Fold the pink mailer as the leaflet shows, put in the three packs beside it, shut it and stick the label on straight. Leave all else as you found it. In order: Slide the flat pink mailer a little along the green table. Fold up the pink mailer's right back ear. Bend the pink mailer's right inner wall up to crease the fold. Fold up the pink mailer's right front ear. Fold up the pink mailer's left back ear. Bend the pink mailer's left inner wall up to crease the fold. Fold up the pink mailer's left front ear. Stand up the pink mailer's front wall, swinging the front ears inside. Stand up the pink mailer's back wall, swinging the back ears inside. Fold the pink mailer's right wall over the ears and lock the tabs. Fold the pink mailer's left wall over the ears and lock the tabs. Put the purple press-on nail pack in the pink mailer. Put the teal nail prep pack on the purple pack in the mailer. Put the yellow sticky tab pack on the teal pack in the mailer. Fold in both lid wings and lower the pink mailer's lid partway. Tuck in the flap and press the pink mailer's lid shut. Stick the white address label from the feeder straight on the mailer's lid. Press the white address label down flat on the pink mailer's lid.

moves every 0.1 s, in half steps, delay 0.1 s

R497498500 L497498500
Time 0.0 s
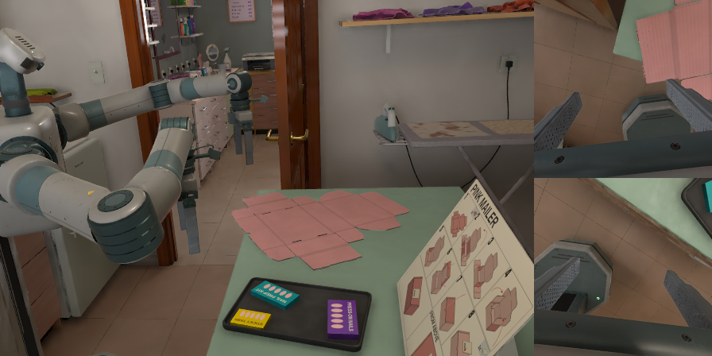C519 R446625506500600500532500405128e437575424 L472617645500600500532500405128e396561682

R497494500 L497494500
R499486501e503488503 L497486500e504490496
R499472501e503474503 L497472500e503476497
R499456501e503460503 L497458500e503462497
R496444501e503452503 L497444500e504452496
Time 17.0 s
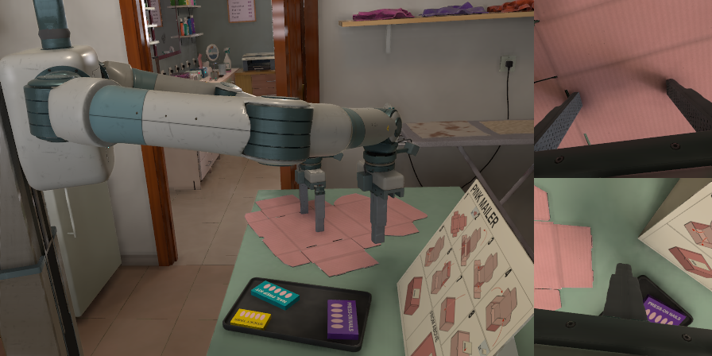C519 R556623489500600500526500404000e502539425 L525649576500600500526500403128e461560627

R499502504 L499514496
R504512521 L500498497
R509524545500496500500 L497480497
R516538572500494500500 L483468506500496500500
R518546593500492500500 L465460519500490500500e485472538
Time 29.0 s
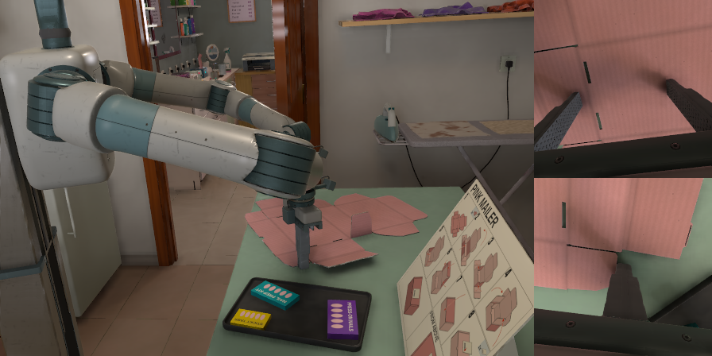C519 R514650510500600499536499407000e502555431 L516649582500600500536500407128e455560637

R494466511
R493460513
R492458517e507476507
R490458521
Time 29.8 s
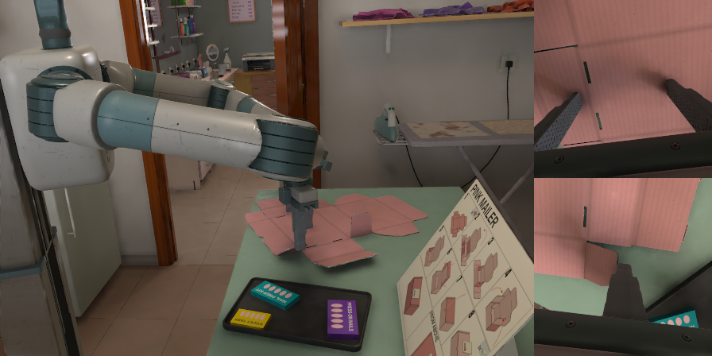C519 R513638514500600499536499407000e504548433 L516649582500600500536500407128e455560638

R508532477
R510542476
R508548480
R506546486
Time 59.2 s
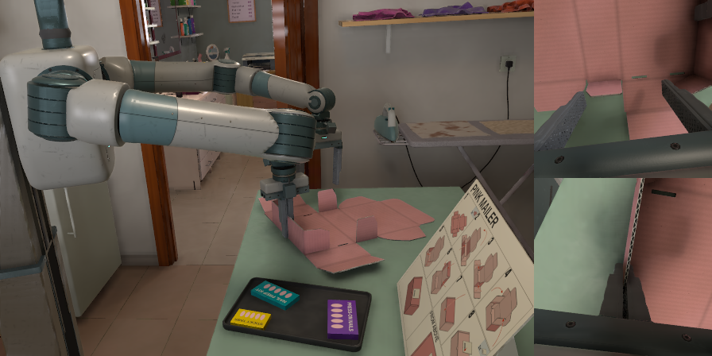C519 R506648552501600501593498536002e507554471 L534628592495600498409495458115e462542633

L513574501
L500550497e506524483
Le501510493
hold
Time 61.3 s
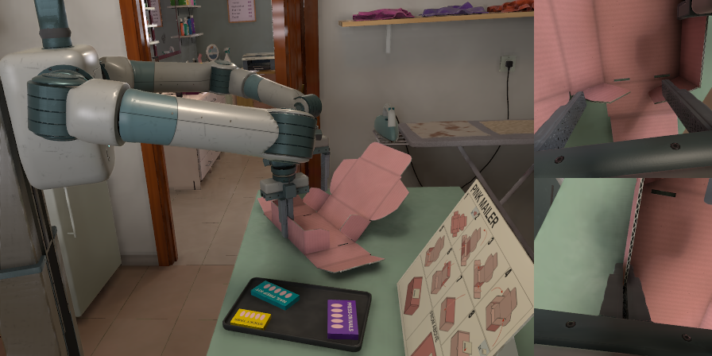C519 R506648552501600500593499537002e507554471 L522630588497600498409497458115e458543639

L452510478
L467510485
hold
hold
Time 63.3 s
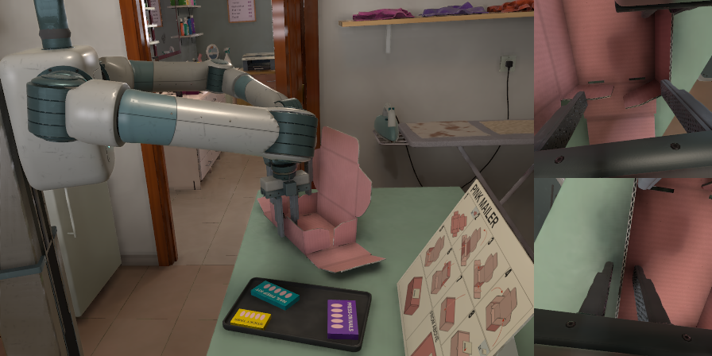C519 R506645550501600501593499536030e507552469 L510632584500600500410500457112e454543644

R497456500499500501500
R499456499e504470501
R499456499
R500456500
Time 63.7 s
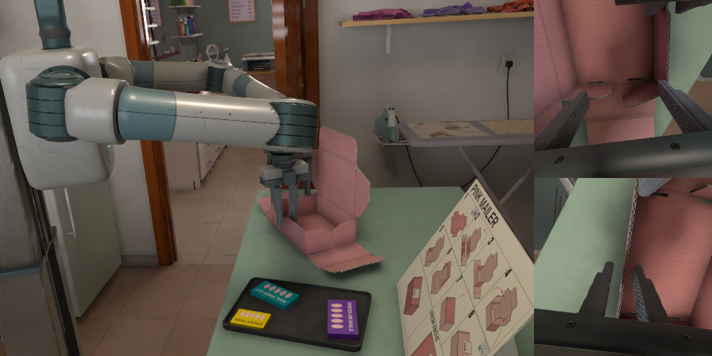C519 R506637551501600500593499536030e508548469 L510632584499600500410499457105e455543644

R499458499
R500456497
R504458493500506500500
R510462484500512500480
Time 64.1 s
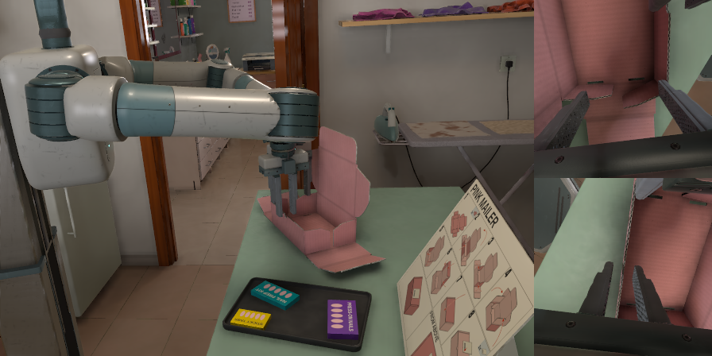C519 R506629550501600500593499536030e508543468 L510632584499600500410499457105e454543644

R521472473500524500500
R531482460499534501500
R538490450499542501500
R541492447500546500500e500494452
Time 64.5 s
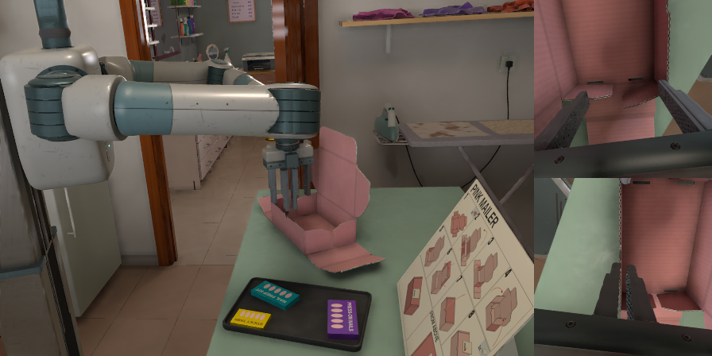C519 R510625545500600500598500521010e509540463 L510632584499600500410499457105e454543644

R541492447500546500500e498492448
R541492447500546500500e498492456
R542492446500544500500
R542494446500544500500
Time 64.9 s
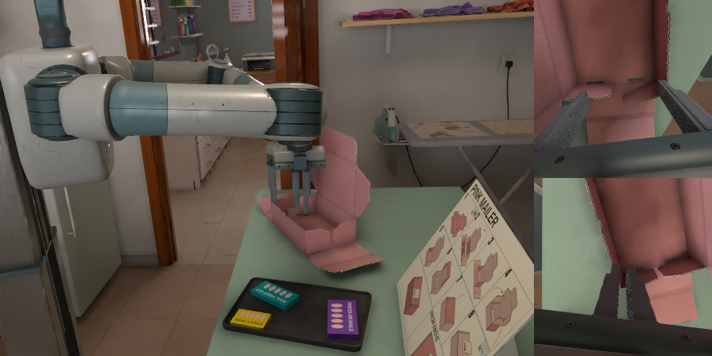C519 R517623536500600500600500493010e509538454 L510632584499600500410499457105e454543644

R543494444500544500500
R543496442499546501500
R548500437499546501500
R550502434500544500490
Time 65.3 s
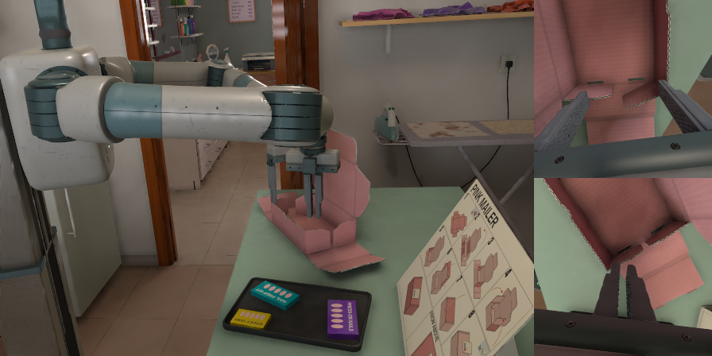C519 R525622526500600500594500466010e507538445 L510632584499600500410499457105e454543644

R553508429500544500500e490500451
R556510423500544500500
R559514420500544500500
R560514419500544500500 L500516503
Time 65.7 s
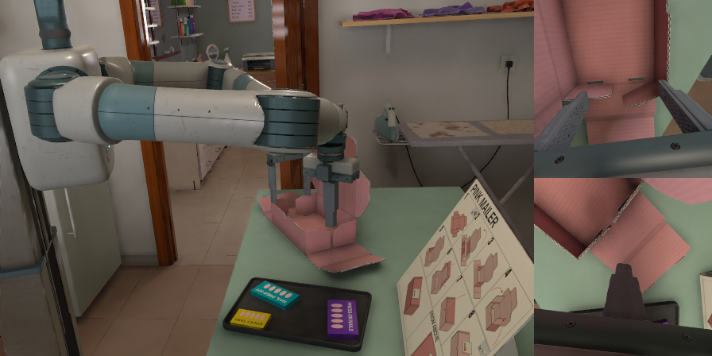C519 R534624513500600500581500441000e505538436 L510632584499600500410499457105e454543644

R561516417499546499500
R561518417499546499500
R556530423499546499500e490516473
R549544433500544500500e491518480
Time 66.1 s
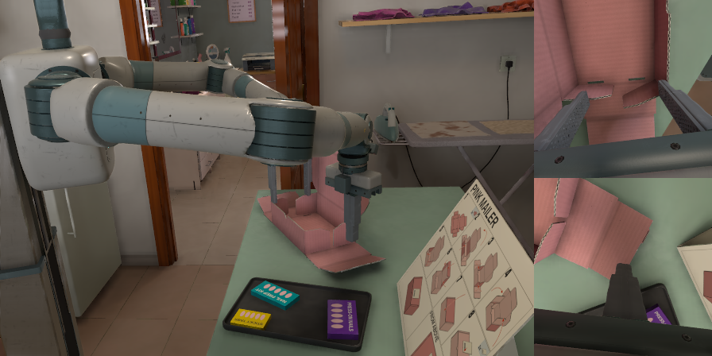C519 R545627498500600500562500421000e503540428 L510632584499600500410499457105e454543644

R529574462500538500500
R510598487499530499500
R497600506499522499500
R493582510499516499500
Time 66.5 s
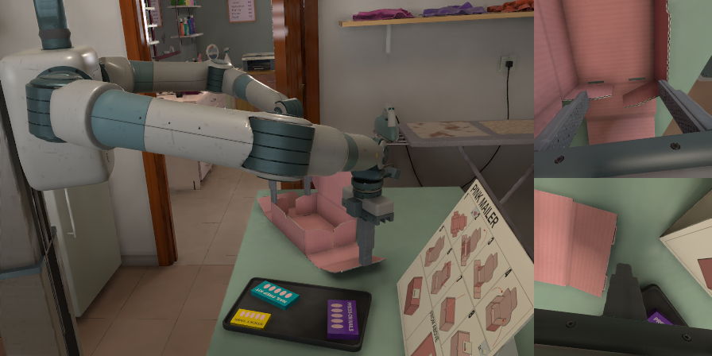C519 R550641491499600500543500409000e502546426 L510632584499600500410499457105e454543644

R496548507501510499500
R497522503 L499518501
hold
hold
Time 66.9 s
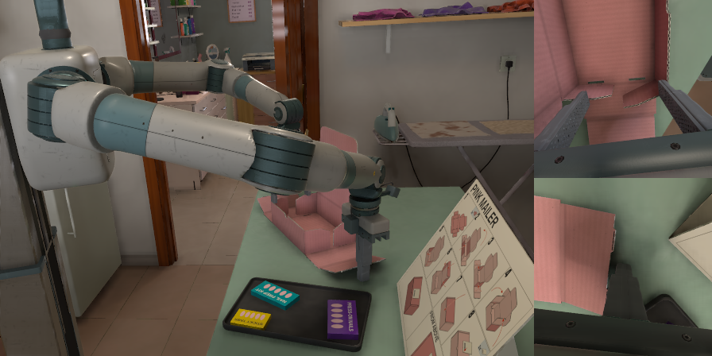C519 R549649492500600500537501407000e501552428 L511632584499600500410499457105e454543644

hold
hold
hold
R500500503
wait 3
R497498511
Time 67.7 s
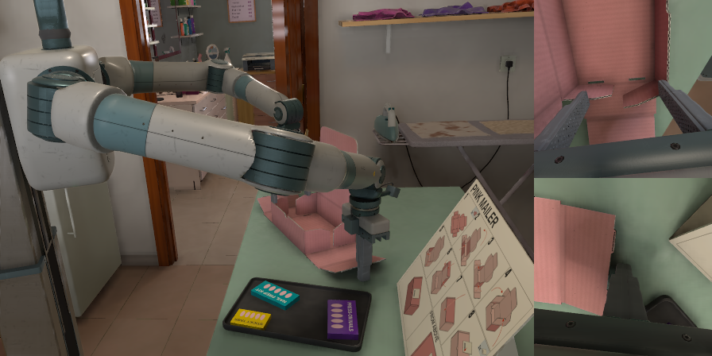C519 R549649493500600501537501407000e501552428 L511632584499600500410499457105e454543644

R496494521
R493476527
R492456526497498500500e507472513
R489438528
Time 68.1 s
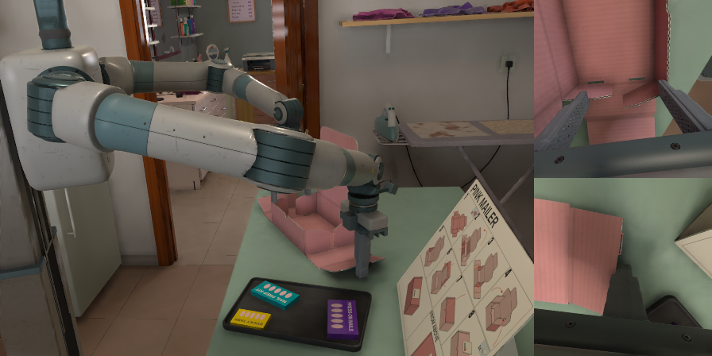C519 R549647495500600500537500407000e502552430 L511632584499600500410499457105e454543644

R486432534
R482432541
R479434547
R476438553
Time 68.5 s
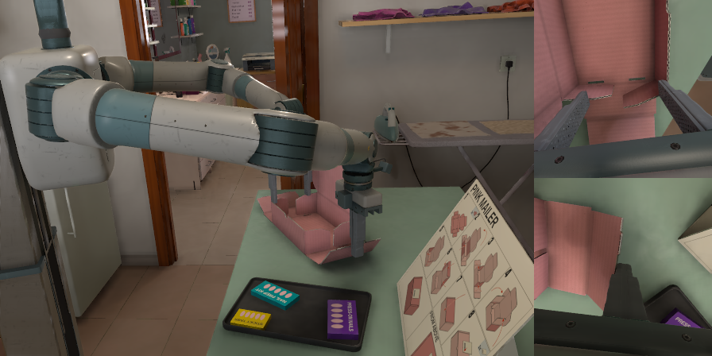C519 R546636501500600499538499407000e503546431 L511632584499600500410499457105e455543644

R475444557
R475450562e512478539
R474458567e512480545
R471466570e512480548
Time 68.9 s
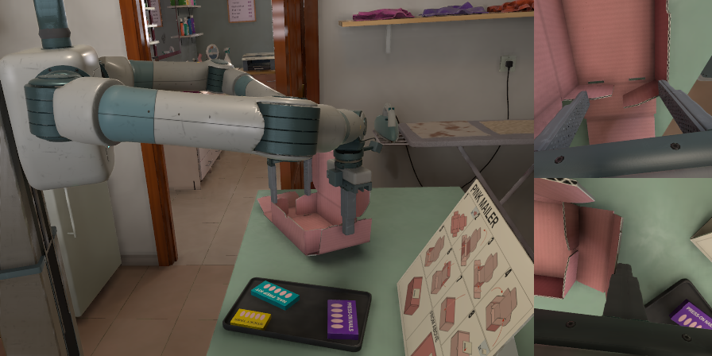C519 R542626511500600499538499407000e505541436 L511632584499600500410499457105e455543644

R470472574
R468482575
R468494575
R472518565
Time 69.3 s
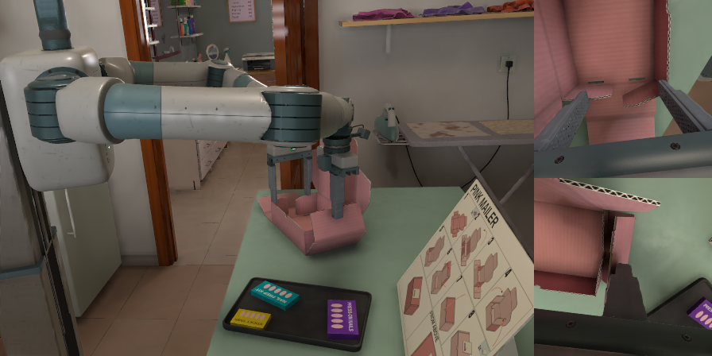C519 R537621524500600499538499407000e507538445 L511632584499600500410499457105e455543644

R478540551503500500538
R483558537
R489564526500500500540
R492562520496500499535e499530538
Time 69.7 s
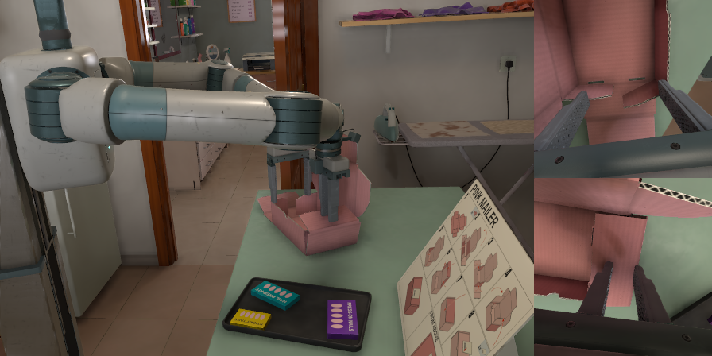C519 R534628533500600500538500407040e508542453 L511632584499600500410499457105e455543644

R494558514491500497515
R497554506489500494500
R501554496484500493486
R504552487482500493500
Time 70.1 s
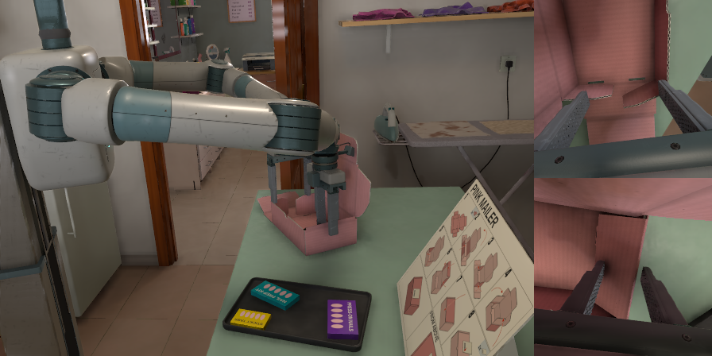C519 R533638535502600495538495407046e508546459 L511632584499600500410499457105e454543644

R506548483482500493491
R506532486
R503514491494500497471
R503504491504500501500
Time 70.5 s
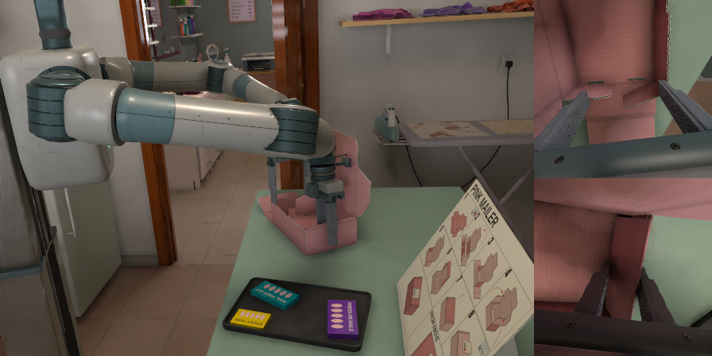C519 R534645533505599486537485408027e508550465 L511632584499600500410499457105e454543644

R499504496510500504500
R500506494509500503500
R500506494504500501500
R500502494
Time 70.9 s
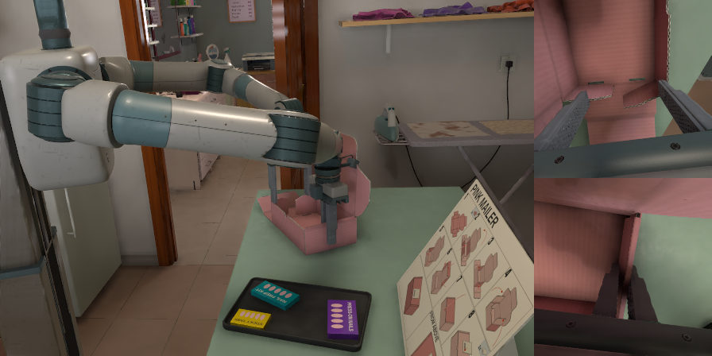C519 R534645533501600498538498407011e507551458 L511632584499600500410499457105e455543644

hold
R500500494494500497500
R499500496494500497497
hold
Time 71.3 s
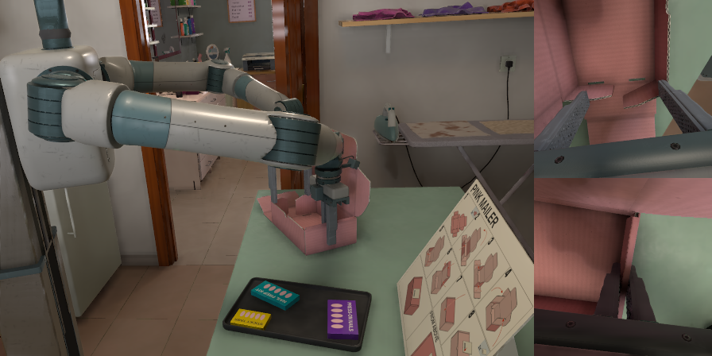C519 R534645532501600499538499407009e507552456 L511632584499600500410499457105e454543644

R500500497
hold
hold
hold
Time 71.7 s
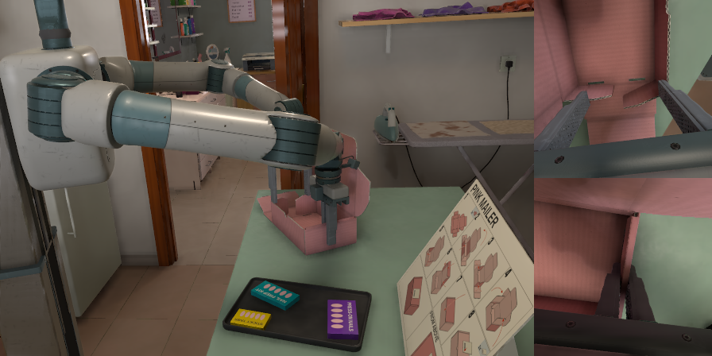C519 R534645532501600499538498407008e507552456 L511632584499600500410499457104e455543644

hold
R500504494484500493500
R501508490472500489500e503488565
R503512489462500485500
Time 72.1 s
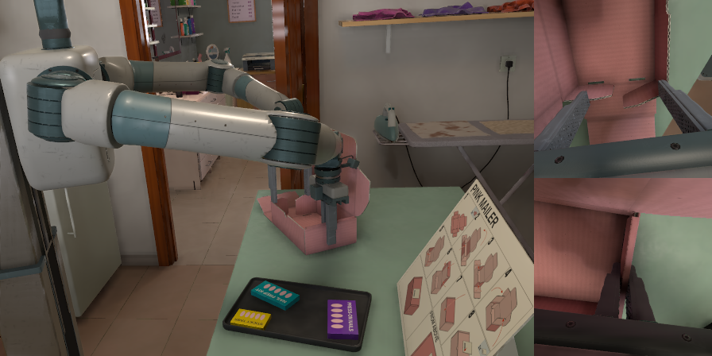C519 R534645532502600496538496407009e507552457 L511632584499600500410499457104e454543644

R503514486453500482500
R504516484447500479500
R506516483446500478500
R504516484452500481500
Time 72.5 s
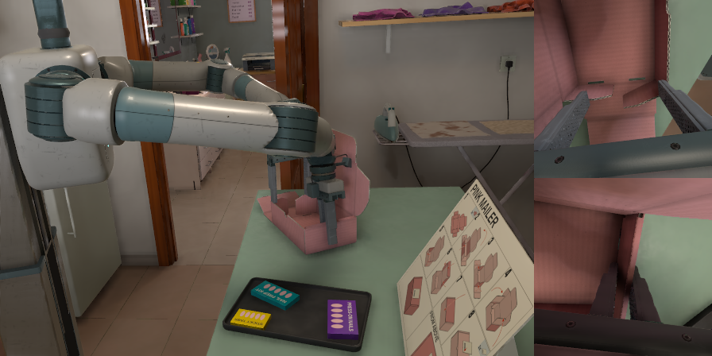C519 R534644531508598482537480409018e508549466 L510632584499600500410499457104e455543643

hold
R501512487
R501506487473500490527
R501490490482500493500
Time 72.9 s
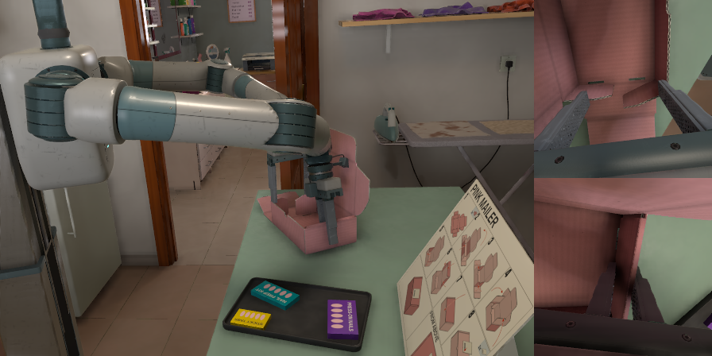C519 R535644531510596475536473411023e507549471 L510632584499600500410499457104e455543643

R499468499496500499504
R499446504514500506500
R496440504526500511493e508468441
R499440504530500512500e505470429
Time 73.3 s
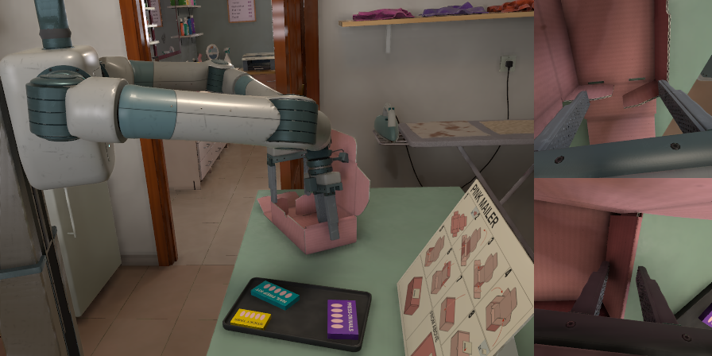C519 R534639531509597477536475410034e508547470 L510632584499600500410499457105e455543644

R499440504533500512492e504476431
R499446504528500511500
R499454504524500510500
R499468504516500507500
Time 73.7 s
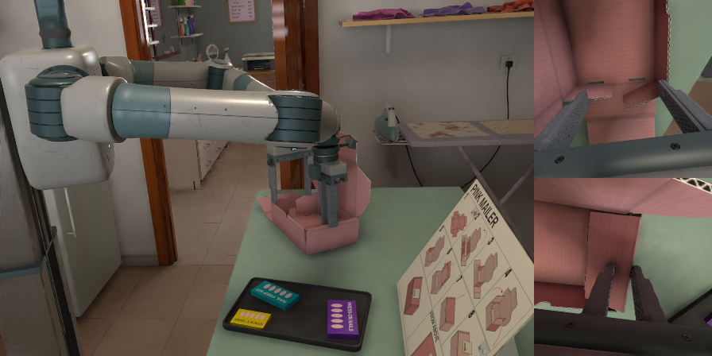C519 R534630532502600494538494408026e508542458 L511632583499600500410499457105e455543644

hold
hold
hold
R499500501
hold
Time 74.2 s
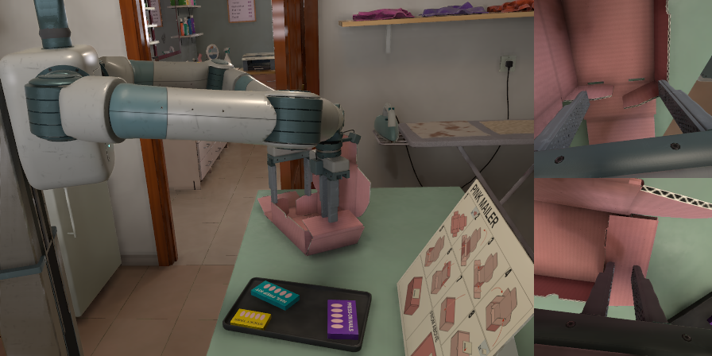C519 R534627532500600499538499407026e508541453 L511632583499600500410499457105e455543644

hold
hold
R497502500
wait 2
R499500501
hold
